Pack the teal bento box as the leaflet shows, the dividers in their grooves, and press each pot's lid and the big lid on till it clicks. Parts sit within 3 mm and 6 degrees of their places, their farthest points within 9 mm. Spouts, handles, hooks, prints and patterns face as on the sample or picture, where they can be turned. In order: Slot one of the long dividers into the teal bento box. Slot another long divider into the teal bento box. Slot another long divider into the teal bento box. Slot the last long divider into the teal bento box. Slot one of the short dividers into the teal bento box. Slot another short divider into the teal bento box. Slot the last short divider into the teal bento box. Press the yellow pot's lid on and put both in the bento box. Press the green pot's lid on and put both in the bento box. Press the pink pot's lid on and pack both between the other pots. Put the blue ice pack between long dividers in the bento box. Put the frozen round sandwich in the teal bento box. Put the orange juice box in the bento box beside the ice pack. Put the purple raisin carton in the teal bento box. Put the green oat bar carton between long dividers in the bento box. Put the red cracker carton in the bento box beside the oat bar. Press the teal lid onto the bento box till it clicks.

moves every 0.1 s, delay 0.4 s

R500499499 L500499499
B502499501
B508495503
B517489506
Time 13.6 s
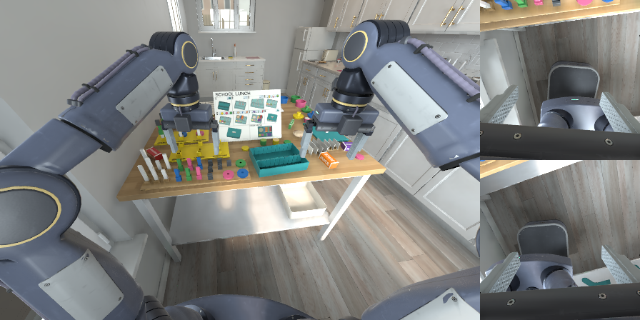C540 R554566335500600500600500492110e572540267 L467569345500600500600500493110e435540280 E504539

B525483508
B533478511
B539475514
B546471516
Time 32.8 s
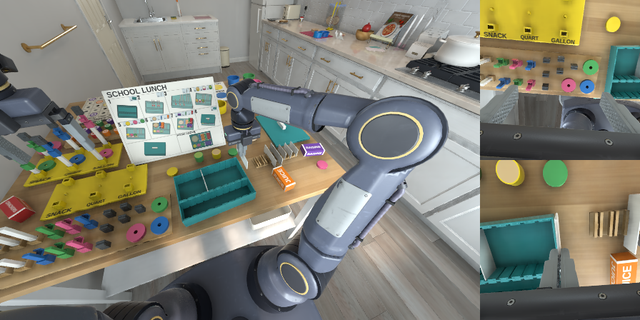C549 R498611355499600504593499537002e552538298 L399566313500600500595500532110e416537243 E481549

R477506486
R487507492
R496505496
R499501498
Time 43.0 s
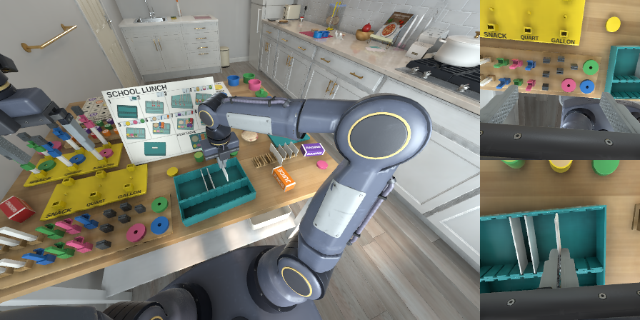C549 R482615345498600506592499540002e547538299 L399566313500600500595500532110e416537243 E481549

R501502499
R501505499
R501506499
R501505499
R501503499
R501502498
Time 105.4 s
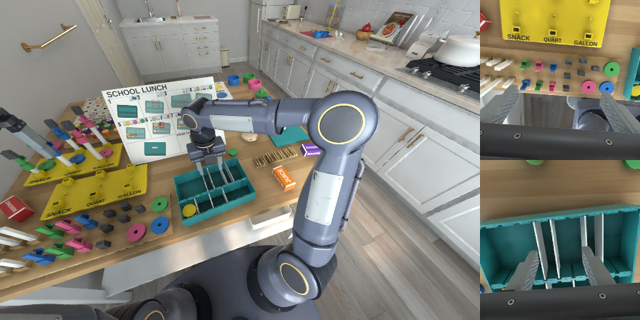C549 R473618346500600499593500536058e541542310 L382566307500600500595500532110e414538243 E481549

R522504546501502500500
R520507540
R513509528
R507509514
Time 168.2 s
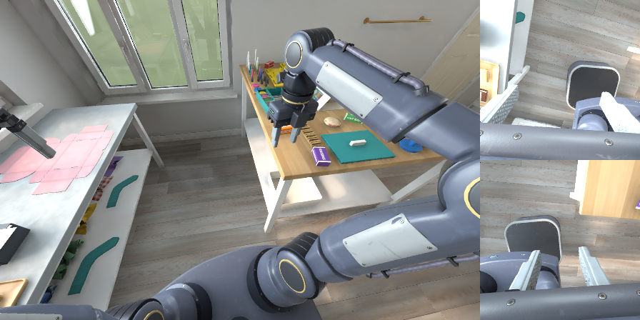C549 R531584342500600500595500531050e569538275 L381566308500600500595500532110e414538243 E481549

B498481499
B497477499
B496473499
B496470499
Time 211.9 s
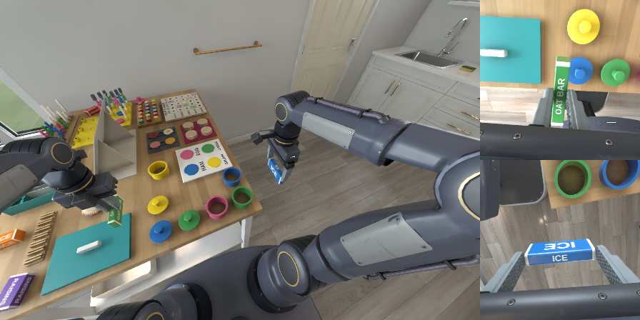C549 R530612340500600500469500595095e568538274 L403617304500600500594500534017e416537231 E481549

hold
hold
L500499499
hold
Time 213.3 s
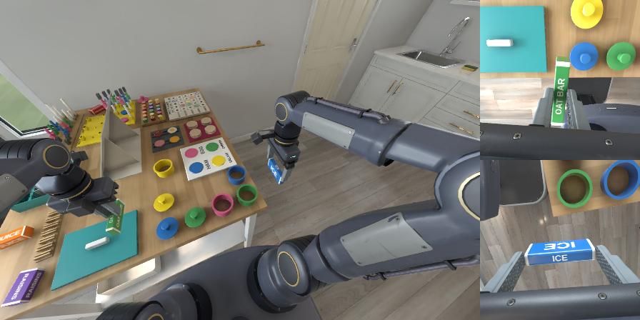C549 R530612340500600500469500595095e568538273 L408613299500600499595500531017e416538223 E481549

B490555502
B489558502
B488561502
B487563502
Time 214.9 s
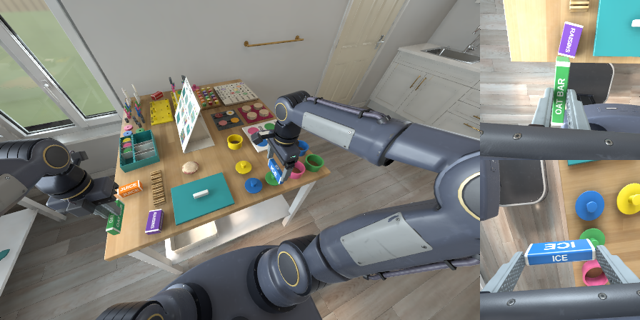C549 R530612340500600500469500595095e568538274 L408613299500600499595500531017e417538224 E481549

B487564502
B488563502
B488560503
B489557502
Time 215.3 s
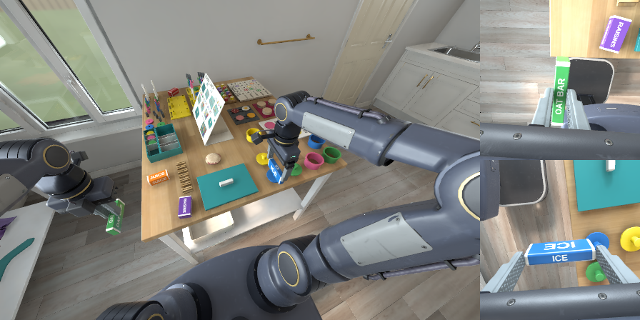C549 R530612340500600500469500595095e568538274 L408613299500600499595500531017e417538223 E481549

B490551502
B491548502
B492542502
B492539501
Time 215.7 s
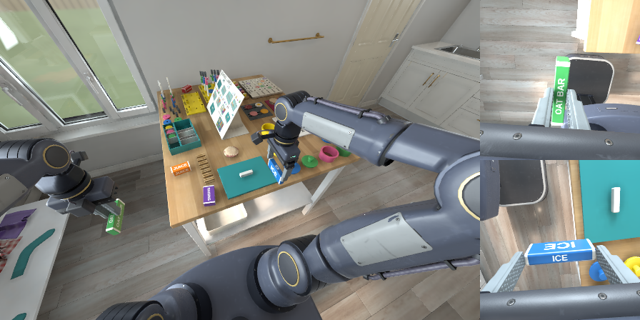C549 R530612340500600500469500595095e568538273 L408613299500600499595500531017e417538223 E481549

B493532501
B495527501
B496522501
B497516500
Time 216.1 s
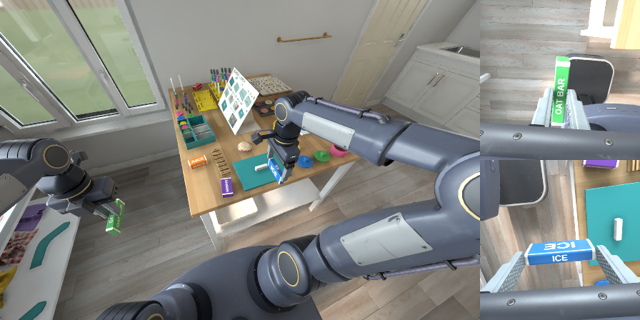C549 R531612340500600500469500595095e566538273 L408613299500600500595500531017e415538223 E481549

B498511500
hold
B500503498
B501507492
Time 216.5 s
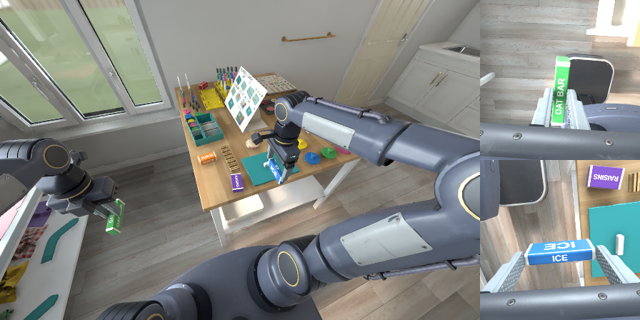C549 R531612340500600500469500595095e569538274 L408613299500600500595500531017e417538224 E481549

B502513484
B503519477
B505525470
B506532462
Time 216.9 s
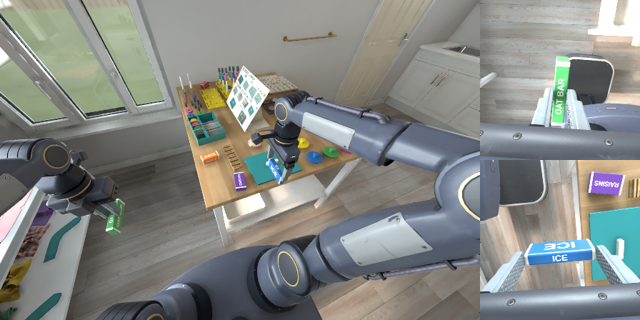C549 R531612340500600500469500595095e569538274 L408613299500600500595500531017e417538224 E481549

B507537456
B508541450
B510545444
B511551437
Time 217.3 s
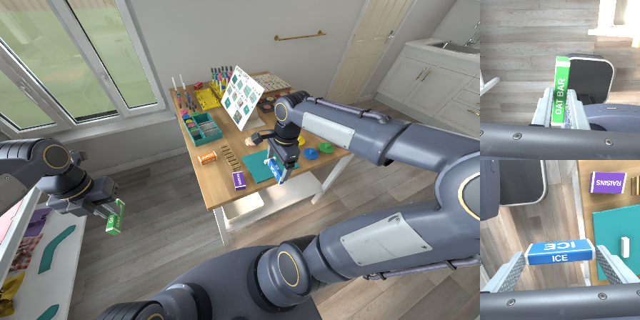C549 R530612340500600500469500595095e567538272 L408613299500600499595500531017e414538224 E481549

B512555433
B513557430
B514560427
B515564422
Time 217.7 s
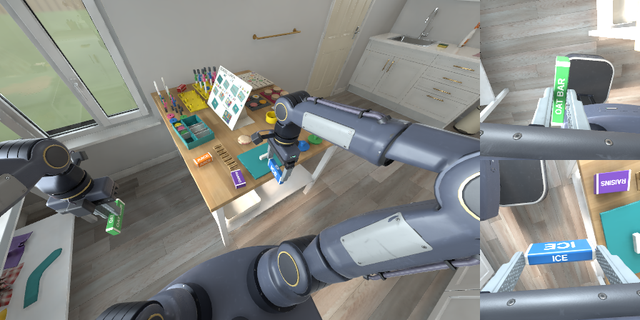C549 R530612340500600500469500595095e568538274 L408613299500600500595500531017e416538224 E481549

B516567418
B517569415
B517570414
B516569415
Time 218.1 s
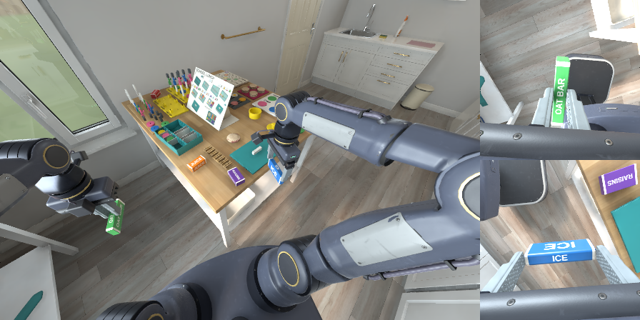C549 R530612340500600500469500595095e566538271 L408613299500600500595500531017e413538226 E481549

B517570413
B517570414
B517570414
B516568416
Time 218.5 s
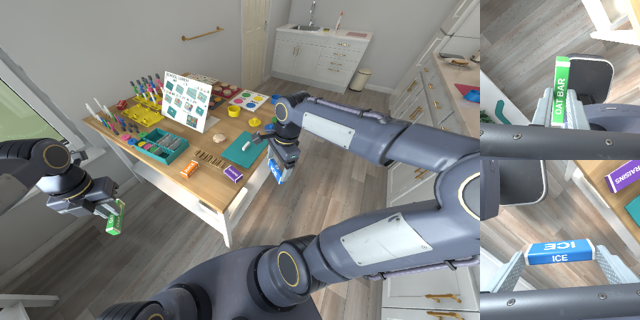C549 R530612340500600500469500595095e568538274 L408613299500600500595500531017e417538224 E481549

B515565420
B515564421
B514562425
B513557432
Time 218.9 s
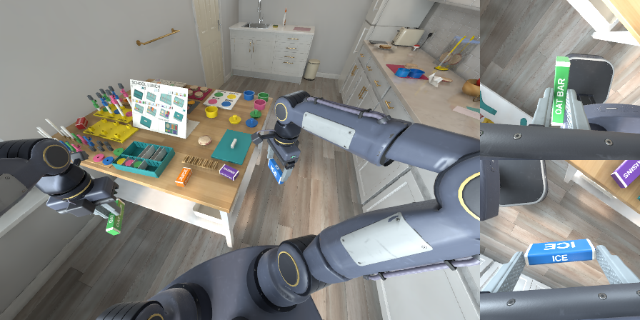C549 R530612340500600500469500595095e565538271 L408613299500600500595500531017e412538226 E481549

B512554434
B511549439
B509544446
B508539452
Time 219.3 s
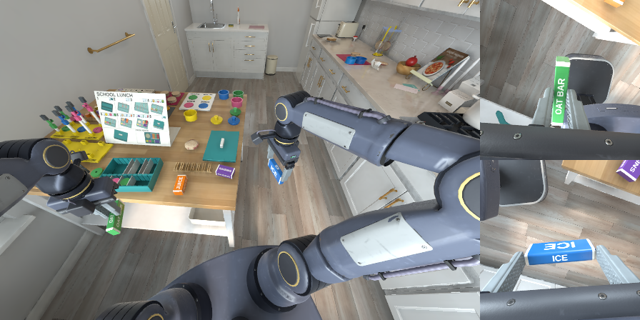C549 R531612340500600500469500595095e569538274 L408613299500600500595500531017e417538224 E481549

B507535457
B506529464
B504524471
B503518479
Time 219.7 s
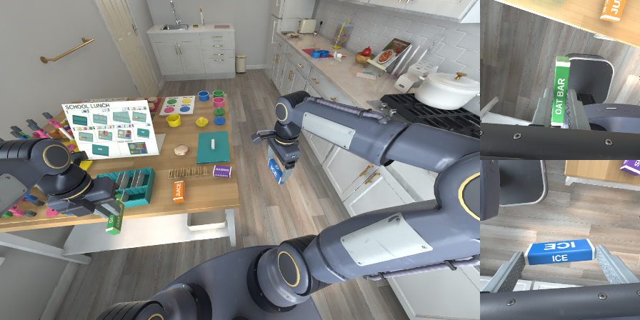C549 R531612340500600500469500595095e567538272 L408613299500600499595500531017e415538225 E481549

B502512486
B501505493
B501504498
B502508500
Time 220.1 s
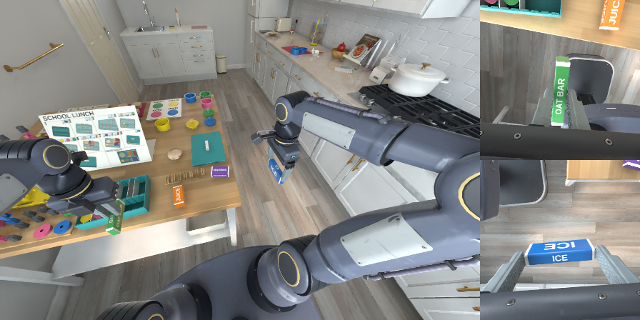C549 R531612340500600500469500595095e569538274 L408613299500600499595500531017e417538224 E481549

B505517499
B508525498
B510532497
B512539497
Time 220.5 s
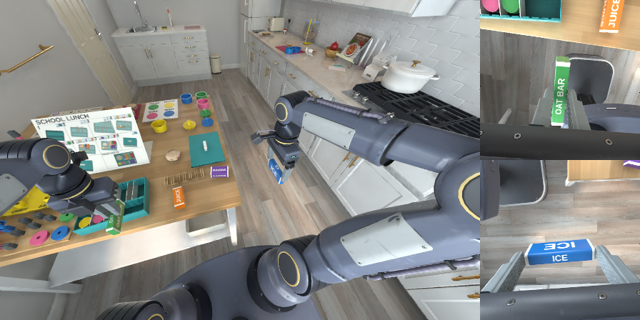C549 R530612340500600500469500595095e568538274 L408613299500600499595500531017e416538224 E481549

B514546497
B515551496
B517557495
L498500499 B518561495
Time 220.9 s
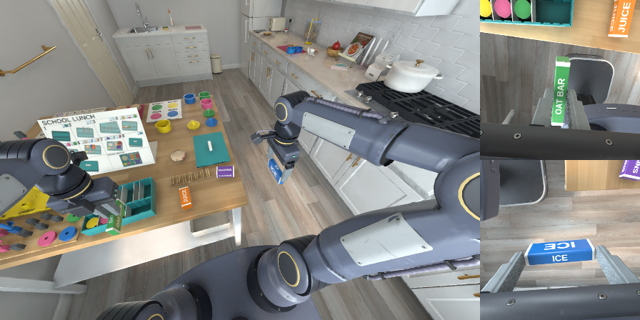C549 R530612340500600500469500595095e568538274 L408613299500600499595500531017e416538223 E481549

B520564496
B520566495
B521570495
B521569495
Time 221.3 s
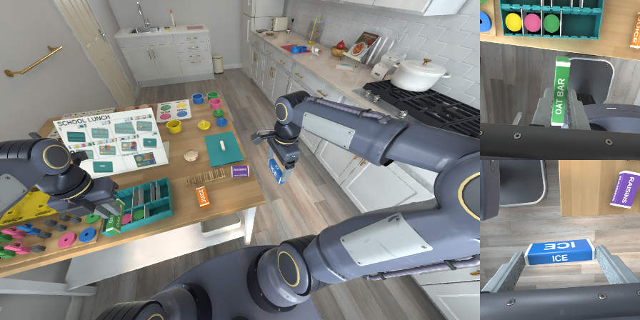C549 R530612340500600500469500595095e568538274 L408613299500600500595500531017e416538224 E481549

B521568495
B520566495
B520567495
B519562495
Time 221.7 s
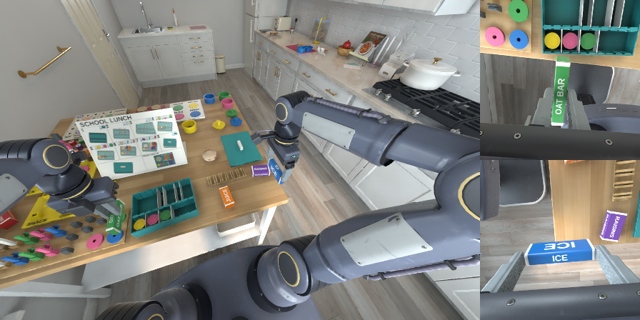C549 R530612340500600500469500595095e564538273 L408613299500600499595500531017e412538223 E481549

B518558495
B516552496
B514548497
B512542497
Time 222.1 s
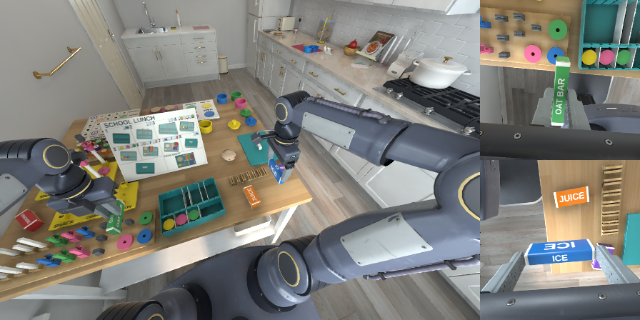C549 R530612340500600500469500595095e568538274 L408613299500600499595500531017e417538224 E481549

B511534497
B509527498
B506519499
B503511499
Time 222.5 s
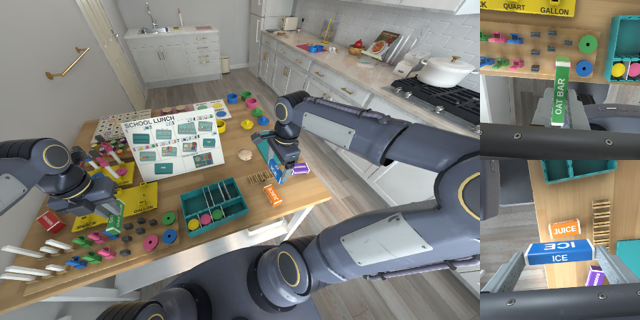C549 R531612340500600500469500595095e566538273 L408613299500600499595500531017e414538224 E481549

hold
hold
hold
hold
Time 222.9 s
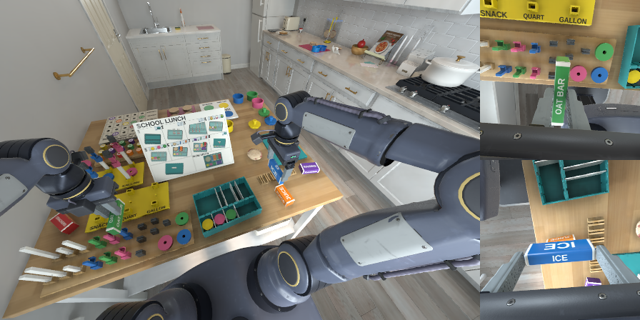C549 R531612340500600500469500595095e569538273 L408613299501600499595500531017e417538223 E481549

hold
hold
hold
E504500
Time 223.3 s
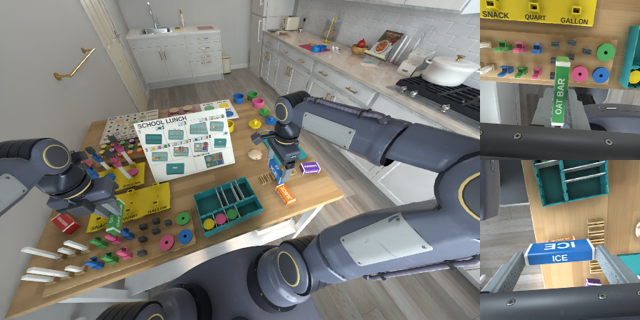C549 R530612340500600500469500595095e568538274 L408613299500600500595500531017e417538224 E481549

E522500
E547500
E566500
E564500
hold
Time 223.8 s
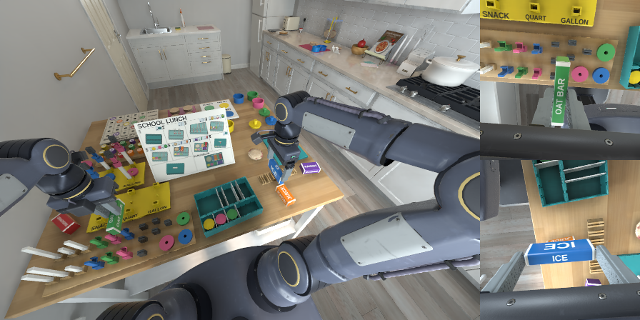C549 R531612340500600500469500595095e568538273 L408613300500600499595500531017e417538224 E482549

hold
hold
hold
hold
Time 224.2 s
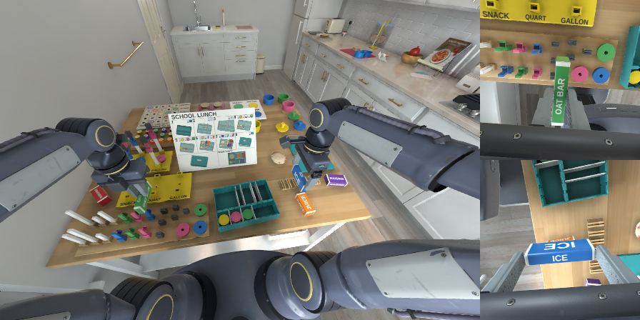C549 R553612331500600500490500600095e575538257 L425613318500600499600500510017e417538242 E494549

hold
hold
R496502500
R490505502
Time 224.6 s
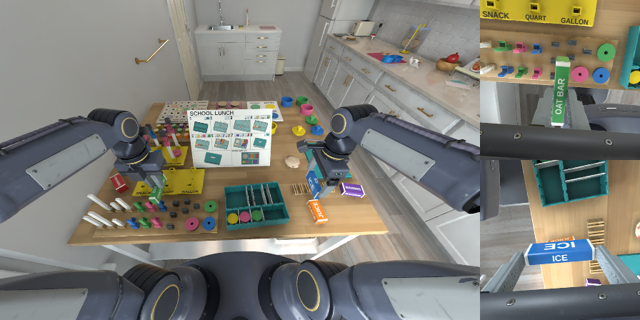C549 R560612326500600500498500600095e577538252 L431613323500600499600500502017e417538248 E498549

R480511505
R471516508500499500500
R462522511500498500500
R458524512500497500500
R457525512
R457525512500498500500
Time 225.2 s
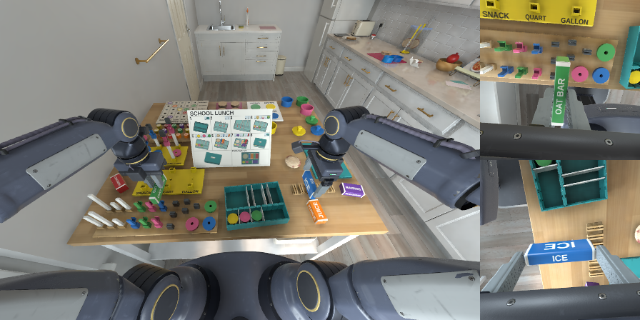C549 R556615328500600500498500600095e577538255 L431613323500600499600500502017e417538248 E498549

R456525512501497500500
R457525512501497501500
R458528512500497501500
R462531511500498500500
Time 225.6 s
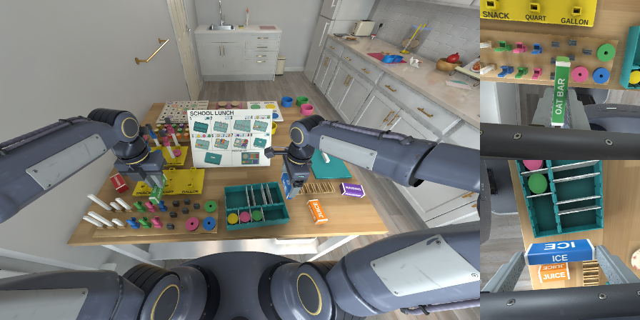C549 R541624332500600500495500600095e576538270 L431613323500600499600500502017e417538248 E498549

R468533508501498500500
R478531505
R490523502
R497514501
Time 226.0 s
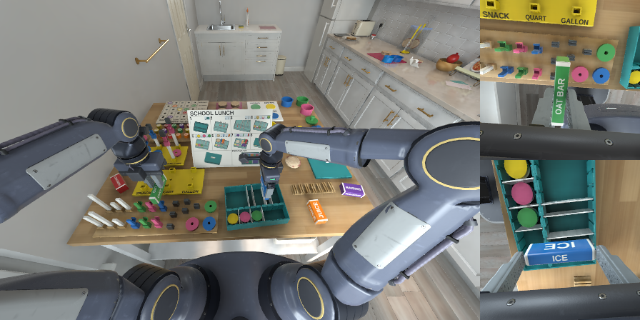C549 R521637339500600500491500600095e569541289 L431613323500600499600500502017e417538248 E498549

R500506500
hold
hold
hold
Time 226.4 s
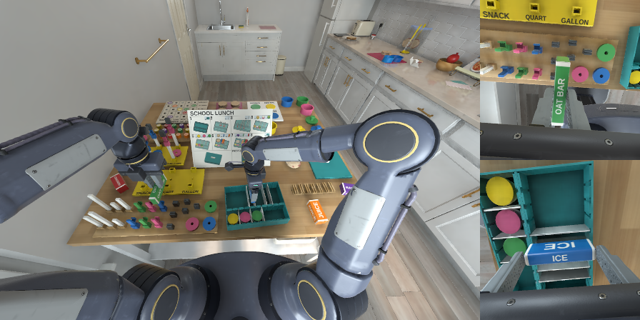C549 R510650341500600500489500599095e560546301 L431613323500600499600500502017e418538247 E498549

hold
hold
R501500499
hold
hold
R501499499
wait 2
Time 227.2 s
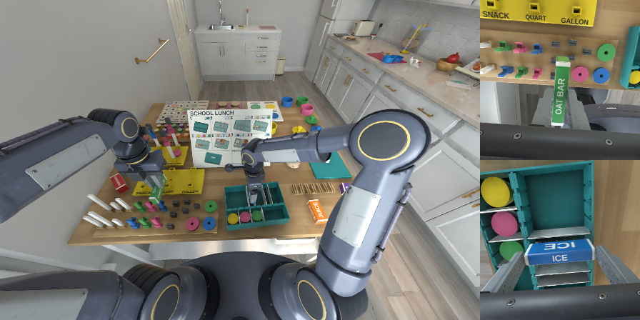C549 R510652342500600500489500599095e560547302 L431613323500600499600500502017e418538248 E498549

R501503499
R501507499499499501500
R501512499
R500515499
R500517498
R500515499
R501511499
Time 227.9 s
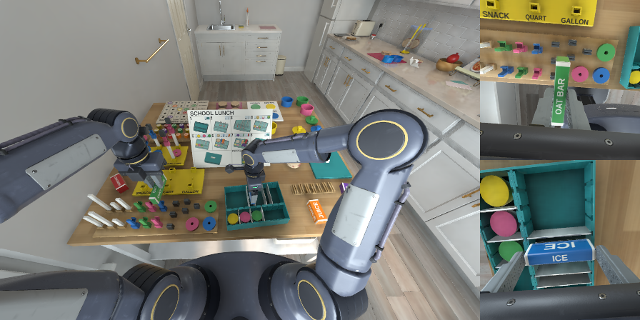C549 R511653342500600500488500599095e560547303 L431613323500600499600500502017e418538248 E498549

R501507499500500500507
R501504499
hold
hold
